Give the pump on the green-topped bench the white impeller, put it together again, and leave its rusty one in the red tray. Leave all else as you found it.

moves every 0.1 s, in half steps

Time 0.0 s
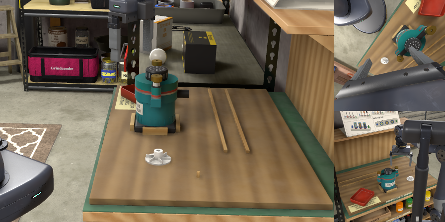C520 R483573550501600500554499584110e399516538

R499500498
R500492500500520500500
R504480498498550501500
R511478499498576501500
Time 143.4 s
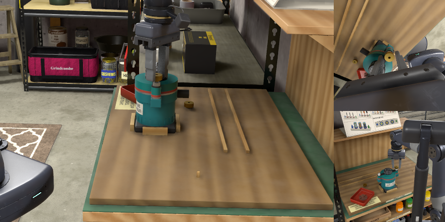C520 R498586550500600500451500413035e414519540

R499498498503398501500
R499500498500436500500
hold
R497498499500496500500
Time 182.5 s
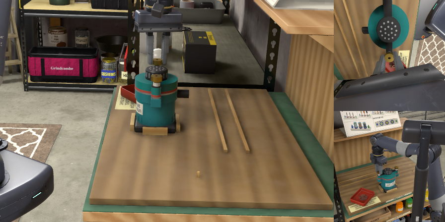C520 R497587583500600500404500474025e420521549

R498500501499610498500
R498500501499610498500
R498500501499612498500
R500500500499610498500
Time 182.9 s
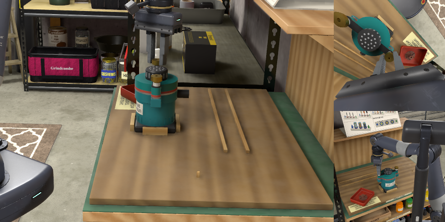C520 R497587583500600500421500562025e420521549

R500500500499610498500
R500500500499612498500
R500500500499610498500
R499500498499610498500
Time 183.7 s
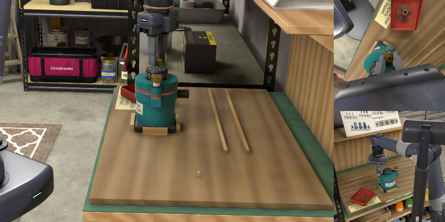C520 R497587583500600500569500573025e420521549

R499500498499610498500
R499500498500610500500
R499500498500610500500
R499500498499612498500
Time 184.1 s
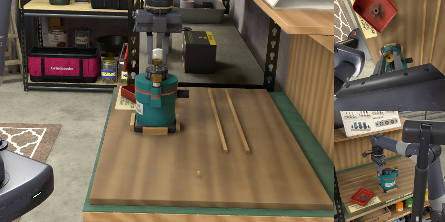C520 R497587583500600500600500499025e420521549

R499500498497610499500
R499500498497610499500
R499500498499604498510
R497500499499566498500
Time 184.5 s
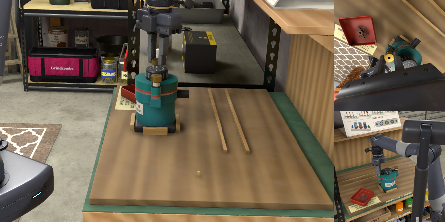C520 R497587583500600500568500427026e420521549

hold
hold
R498498496500500500500
hold
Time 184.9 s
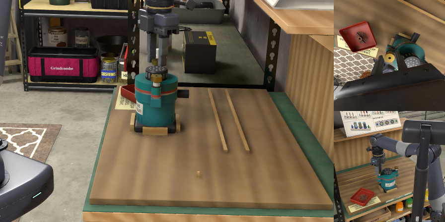C520 R497587583500600500560500420035e420521549

hold
hold
R499498498502454499500
R499498498502408499500
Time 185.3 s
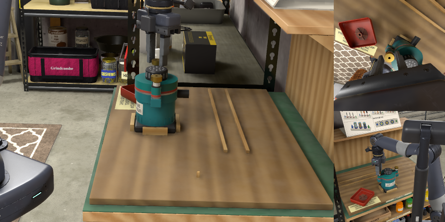C520 R497587583500600500577500436035e420521549

R499500498500390500500
R498500501501390502500
R497498499501390502500
R499498498500390500500
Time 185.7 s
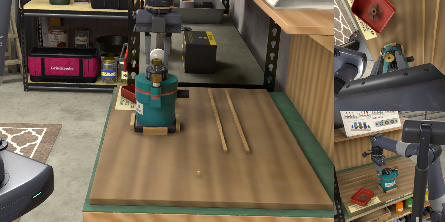C520 R497587583500600500599500514035e420521549

R499498498500390500500
R499500498501390502500
R499500498501390502500
R499498498503390501500
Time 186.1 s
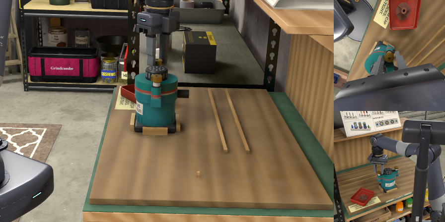C520 R497587583500600500557500582035e420521549

R497498499502390499500
R497498499500390500500
R497500499500390500500
R499500498501390502500
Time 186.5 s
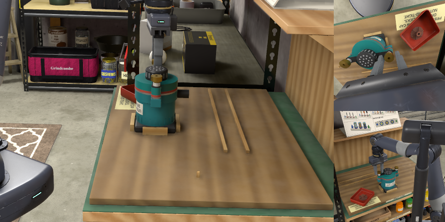C520 R497587583500600500478500597035e420521549

R499498498501390502500
R499498498500390500500
R499498498500390500500
R497500499500390500500
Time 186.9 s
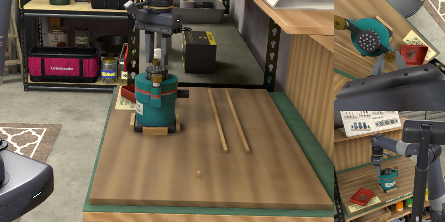C520 R497587583500600500413500549035e420521549

R499500498501390502500
R499498498501390502500
R499498498500390500500
R497498499502390499500
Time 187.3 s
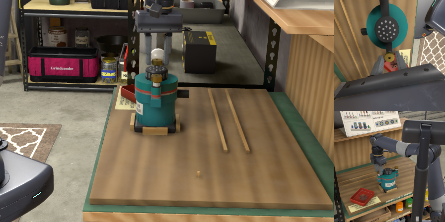C520 R497587583500600500405500469035e420521549

R497498499503390501500
R499500498501390502500
R499500498500390500500
R499498498500390500500
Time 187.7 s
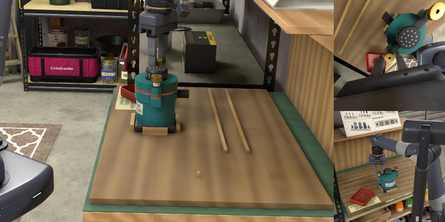C520 R497587583500600500458500409035e420521549

R497498499500390500500
R497500499500398500500
R499498498502436499500
R499498498503476501500
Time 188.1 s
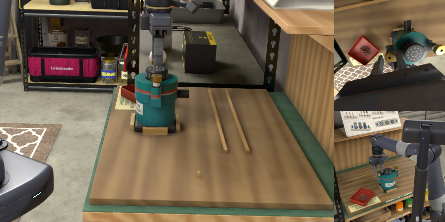C520 R497587583500600500516500401035e420521549

R498500496500496500500
R499500498500500500483
hold
hold
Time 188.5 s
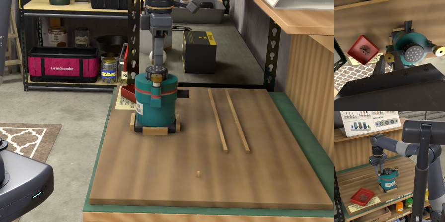C520 R497587583500600500517500401025e420521549

hold
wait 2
R497498499500546500490
R497498499499592498500
R497498499499610498500
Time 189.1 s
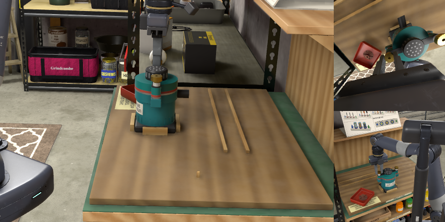C520 R497587583500600500484500401025e420521549

R497498499500612500500
R497498499500610500500
R497500499498610501500
R497500499498610501500
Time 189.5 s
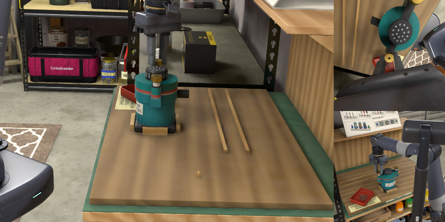C520 R497587583500600500422500437025e420521549

R497500499500610500500
R497500499500610500500
R497500499499610498500
R498500501497610499500
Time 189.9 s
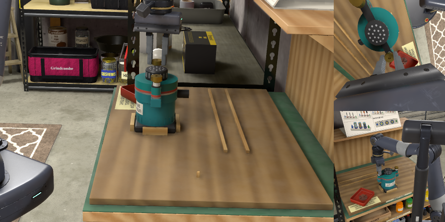C520 R497587583500600500403500525025e420521549

R498500501500610500500
R500500500499610498500
R500500500499610498500
R500500500499612498500
